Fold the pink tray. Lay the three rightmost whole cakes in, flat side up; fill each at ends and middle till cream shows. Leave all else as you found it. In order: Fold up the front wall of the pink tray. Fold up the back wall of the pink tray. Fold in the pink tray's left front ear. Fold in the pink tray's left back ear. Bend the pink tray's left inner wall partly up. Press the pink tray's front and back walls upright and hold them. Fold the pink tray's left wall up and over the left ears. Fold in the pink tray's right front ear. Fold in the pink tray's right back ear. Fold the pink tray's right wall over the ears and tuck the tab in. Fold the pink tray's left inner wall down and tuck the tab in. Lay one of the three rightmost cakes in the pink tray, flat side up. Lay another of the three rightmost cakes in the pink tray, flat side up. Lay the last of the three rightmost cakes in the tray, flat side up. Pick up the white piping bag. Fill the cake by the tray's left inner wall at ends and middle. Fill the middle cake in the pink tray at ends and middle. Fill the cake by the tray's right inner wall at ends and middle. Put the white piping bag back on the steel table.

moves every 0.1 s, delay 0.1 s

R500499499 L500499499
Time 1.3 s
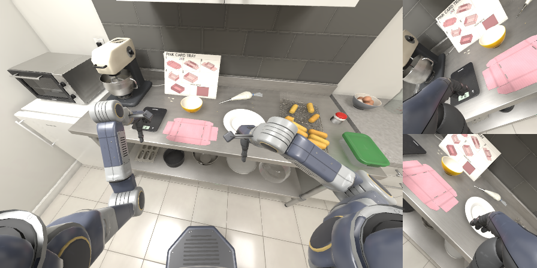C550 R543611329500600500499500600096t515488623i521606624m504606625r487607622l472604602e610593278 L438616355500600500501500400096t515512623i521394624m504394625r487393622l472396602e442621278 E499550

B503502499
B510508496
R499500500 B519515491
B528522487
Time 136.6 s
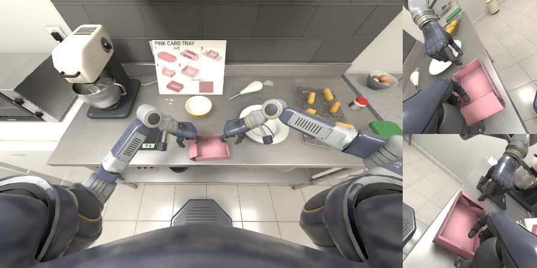C558 R538633327500600501400500508023t522518624i518572621m506540563r490538559l479538554e621572276 L488633323500600500402500478025t522480624i515420622m506460564r491462559l480462555e416617268 E500558

R513482498499513500500t500499500i501501502 L487482496500487501500i504502502
R504495500i501502502
Ri500503502
Ri500503501 L499501500
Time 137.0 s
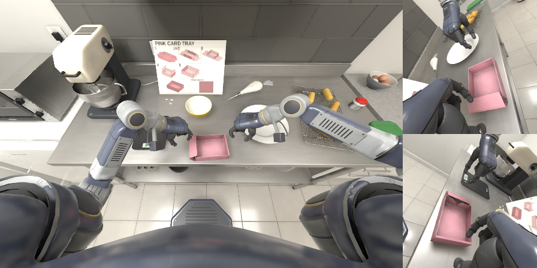C558 R544624326499600500404499528025t522517624i521573624m505540563r490538559l479538554e626566269 L482624321500600501409500459026t522483625i521424625m505460564r491462559l480462555e415617267 E500558

Ri500502501 L499500499t499492500i500508500
Lt499489500i500508501
Li500508501
Lt500495500i500506500
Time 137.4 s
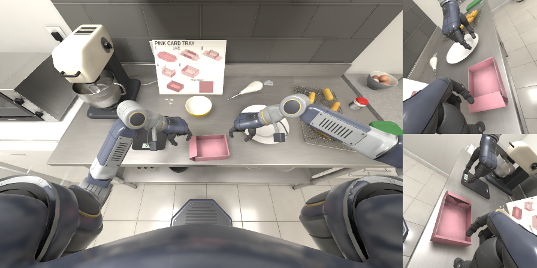C558 R544624326499600500404499527026t522517624i521576625m505540563r490538559l479538554e626566268 L482624321500600500409500459021t521479625i521427625m505460564r491462559l480462555e415617266 E500558

hold
hold
hold
hold
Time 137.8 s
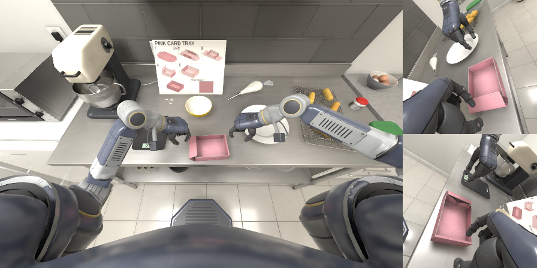C558 R544624326499600500404500527026t522517624i521576625m505540563r490538559l479538554e626566269 L482624321500600500409500459010t521472625i521435626m505460564r491462559l480462555e415617266 E500558

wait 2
R489510500500493500500 L497505499501505493500
R478523501501485501500 L494512500503511486500
R469538501501479502500e479528531 L490521502505517478500e510513464
R465549502500477502500e472533534 L488528504507522471500
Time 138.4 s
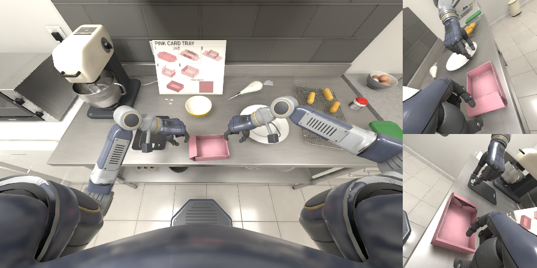C558 R538631327498600500401498512026t522517624i521576625m505540563r490538559l479538554e623570274 L481628322514599502406514470010t521472625i521435626m505460564r491462559l480462555e417620260 E500558

R475550501500484502500e475531523 L497534504508518468500
R490544499 L512538503507510469500
R500530498501499500500 L518533500504505479500
R502515498 L515523499502502491500
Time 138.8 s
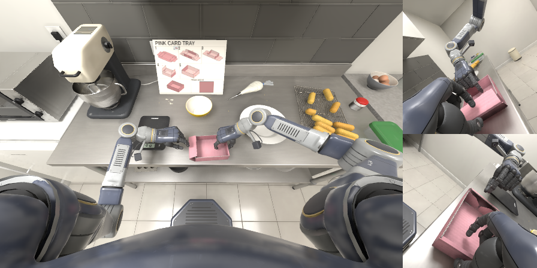C558 R530650327496600499400496493026t522517624i521576625m505540563r490538559l479538554e614583282 L483641323554584504416554492010t521472625i521435626m505460564r491462559l480462555e427625248 E500558

R501505499 L511512499501500497500
Rt500499501 L508504500
Ri501500500 L507499501
L508498501i501501500
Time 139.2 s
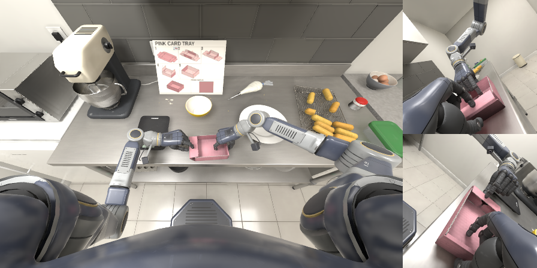C558 R529653328496600500400496493027t521516624i521576625m505540563r490538559l479538554e613585283 L489647324562578505422562494009t521472625i521435625m505460564r491462559l480462555e430626249 E500558

Ri501501500 L509496500500500502500
L509494500
Ri500501500 L509495499500500502500
Ri499501500 L508496500500500502500i499499500
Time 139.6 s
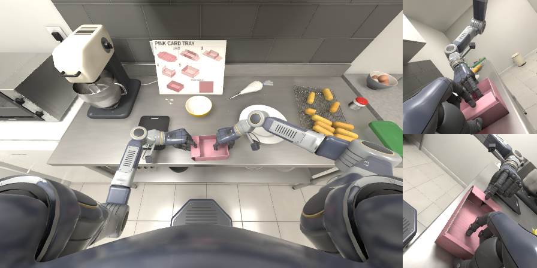C558 R529653328497600500400497493026t522517625i522576625m505540563r490538559l479538554e612585283 L492645324560580504421560494010t521473625i522436625m505460564r491462559l480462555e430626249 E500558

Rt500498500 L508497500500500503500t501498499
Rt501498500i498501501 L507498500500500505500
Rt503497500 L506499500499500511500t501497498
Ri499502501 L507500500499500518500t501496499e482492517
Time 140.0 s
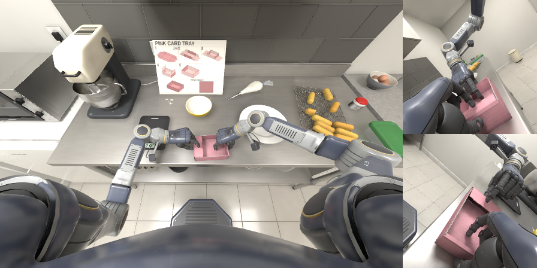C558 R529653328497600500400497493027t522516625i521576625m505540563r490538559l479538554e612585283 L495644325556583504418556494010t521473625i521435625m505460564r491462559l480462555e430626251 E500558

Ri500503500 L507502500498500521500
Rt503499500i501504500 L505503499498500522500t501497500
Ri501505499 L504505499499500519500t502498501
Rt503500499i502504499 L504507500500500515500t502500502i501501500
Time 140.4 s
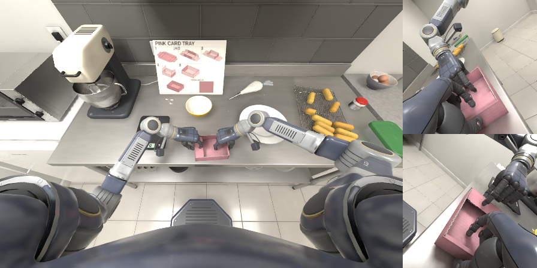C558 R529653328497600500400497493028t523516625i521577626m505540563r490538559l479538554e613585283 L497646325525597501403525494008t522470624i521435625m505460564r491462559l480462555e422622260 E500558

Rt502500500i501502500 L502508500500500510500t502502502
Rt502501500i500498500 L499507499500500505500t501504501
Rt501500501i499495501 L498506499t500504500i500501500
Rt501500501i498492501 L498504499t498502499i499501500
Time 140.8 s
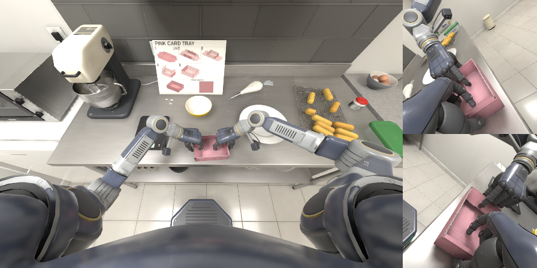C558 R529653328497600500400497493029t524516624i522580625m505540563r490538559l479538554e612585283 L497649324512599501401512494011t524473626i522435625m505460564r491462559l480462555e420619266 E500558

Ri498492501 Lt497499499
Rt501501501i499490500 Li498500499
Rt501503501i499490499 Lt499498499
Rt501505500i500493498
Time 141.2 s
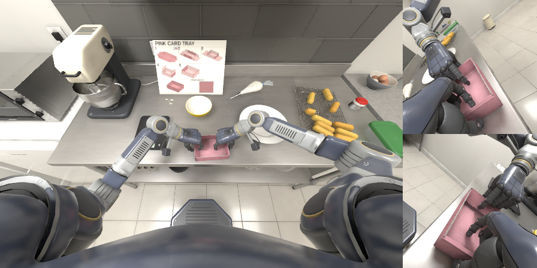C558 R529653328496600500400496493027t523515625i520574626m505540563r490538559l479538554e612585283 L497650325513599501401513494011t522473625i520435625m505460564r491462559l480462555e420620265 E500558

Rt501505499i501501499 L500500500t500499500i501501500
Rt501503498i501506499 Li503501501
Rt501502498i501506500
Rt501500499i501509501 L499500499t493495500i498497501m501496510r500498507l499499505
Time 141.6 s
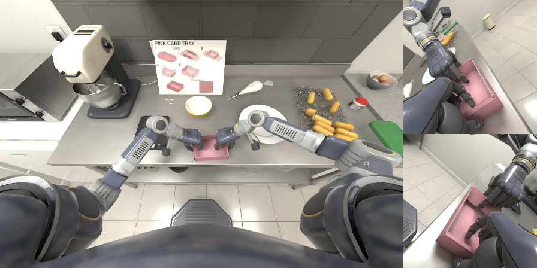C558 R530654328497600500400497493023t524518624i521572624m505540563r490538559l479538554e612585283 L496650325513599501401513494010t522472625i522436625m505460564r491462559l480462555e420620265 E500558

Rt501499499i501512501 L497500499t493497499i493497499
Rt501497501i501513501 L496501499t497484495i496512495m501497506r499498504l500498503
Rt501496502i501512501 L497501499t501472489i500526490m500499498r499499498l501499498
Rt500496503i500506501 L498501499t503466484i504531486r500500497
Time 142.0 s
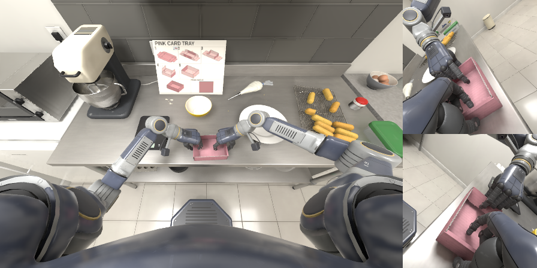C558 R529654328496600500400496493028t524517624i522581625m505540563r490538559l479538554e612585283 L495650325513599501401513494003t516466623i517439623m506456573r490460565l479461559e420620265 E500558

Rt500496502i499500501 L499501499t503473486i504520490m500500497r500500497
Rt499496501i499491501 L500501499t503474487i504521490m500500497r500500497l500500498
Rt498497500i499490500 L500501499i504522489m500500497l500500498
Ri500489499 L499501499t503474487i504524488m500500497r500500497l500500498
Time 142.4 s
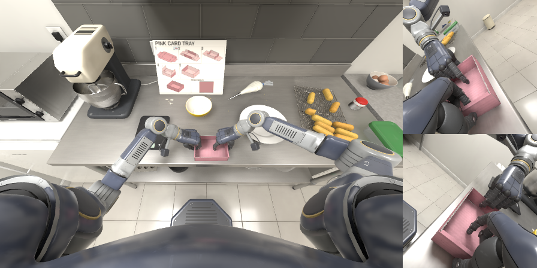C558 R529653328497600500400497493029t524516626i521580626m505540563r490538559l479538554e613585283 L495651325513599501401513494000t516459622i517444622m506456569r490460561l479461556e420620264 E500558

Rt498498499 Lt504473487i505525488m500500497r500499497l501499498
Rt498498498i500495498
Rt498499498i500500499 L499500500i505526487m500500497r500499498l500499498
Rt499499498i500504499
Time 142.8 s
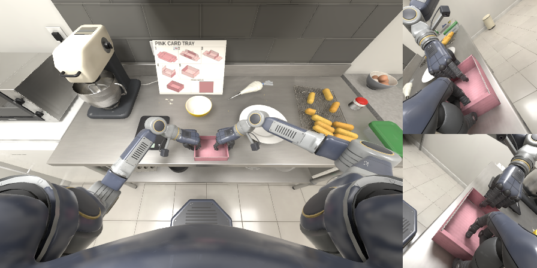C558 R529654327497600500400497493026t523515624i521572625m505540563r490538559l479538554e612585283 L495651325513599501401513494000t516459622i516444623m506456565r490460558l479460553e420620264 E500558

Rt499500499i500507500
Rt500502501i500509501 Lt503473486i505526486m500499499r500499499l500499499
Rt500504503i500506502
Rt501504503i500503501
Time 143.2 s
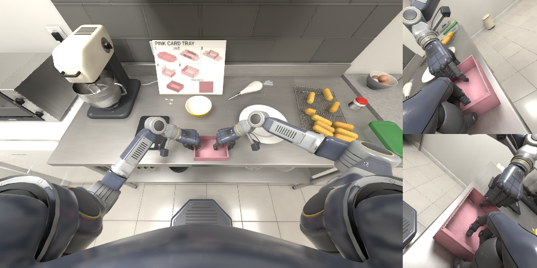C558 R529654327496600500400496493027t523517623i521578624m505540563r490538559l479538554e612585283 L494651325513599501401513494000t516459622i517445623m506455563r490459557l478459552e420620264 E500558

Rt501504503i500499501 L500501499500500501500r499499499
Rt501501502i500497501 L500503499500500504500
Rt501500501i500498500 L500506499499500507500
Rt500498499i500498500 L501508499499500511500
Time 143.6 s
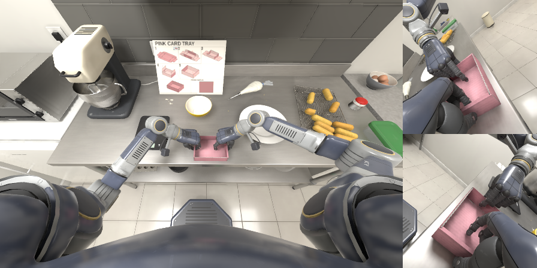C558 R529653328497600500400497493026t524518626i521578626m505540563r490538559l479538554e612585283 L494651325510599501401510493000t515459622i517444623m506455563r490458556l478458551e420620265 E500558

Rt500497497 L502510499499501515500
Rt500496496 L502512499498501517500
Rt501501496 L501513500498500517500
Rt499498499i501501500 L501514500498500516500e505489525
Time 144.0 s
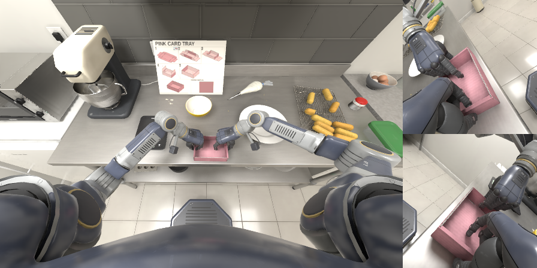C558 R529654328496600500400496493028t523515623i521576625m505540563r490538559l479538554e612585284 L495652325489599500401489494000t515460622i517446622m506455563r490458556l478458551e420616275 E500558

Rt498500501 L500515500499500515500e506490523
Rt498500502i501501499 L499515499499500513500t504470485i504522489r500499500
Ri501501500 L497514499499500511500
Rt499502502
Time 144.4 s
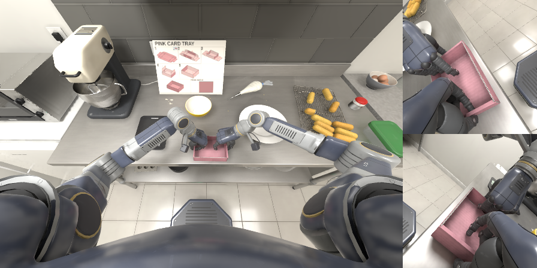C558 R529654328496600500400496493028t522516623i521577625m505540563r490538559l479538554e612586283 L495653325470595499405470494000t515464623i518449621m506455563r490458556l478458551e422611286 E500558

Rt499502503i500499501 L495513499499500503500
Rt498501503
Ri499499500
Rt497500500 Lt506490496i500499500m499504501r500504502l502502502
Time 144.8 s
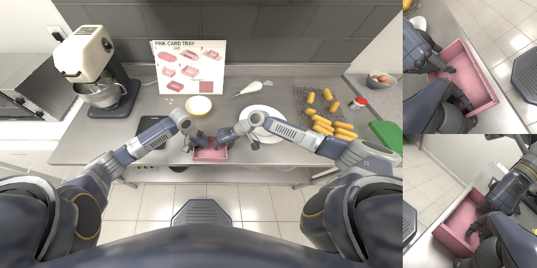C558 R529653328497600500400497493026t522517626i522576626m505540563r490538559l479538554e612585284 L495654325467594498406467494000t513464623i518450620m506455563r490457556l478458551e423610287 E500558

Rt498500498 L498506500t513519500i499493500
Rt498499496 Lt513520500m499504501l501503502
Rt500501495 Lt513522500i499493500r500502501l501502502
Rt502504495 Lt502512500i498490503l501501501
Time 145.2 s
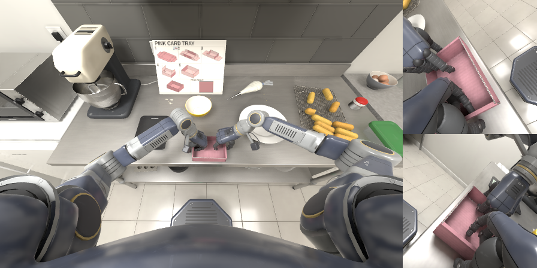C558 R529653328497600500400497493026t521516624i521576625m505540563r490538559l479538554e612584283 L494655325466594498406466494010t525480624i518450617m506459564r490461558l479461553e423610287 E500558

Rt501499500i500501501 Lt496501500i497487505
Rt500498503i500502501 Lt494495500i498487505
Ri500503501 Li498487505
Ri500505501 Lt498496501i498486505m500500499
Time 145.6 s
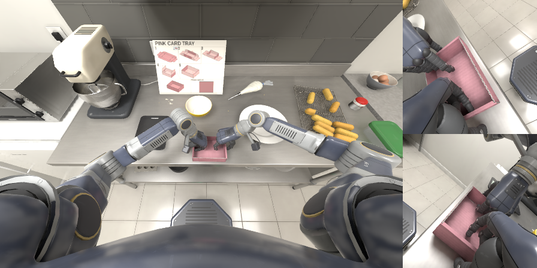C558 R529653327496600500400496493026t522516623i521575625m505540563r490538559l479538554e612585283 L494655325466594498406466494015t523484624i518448617m505460564r490462559l479462554e423610287 E500558

Rt499500501i500506501
Rt499499502i500506501 Lt499499500
Ri500507501 Li497486505
Rt498498502i500506500 L500504499m500500501
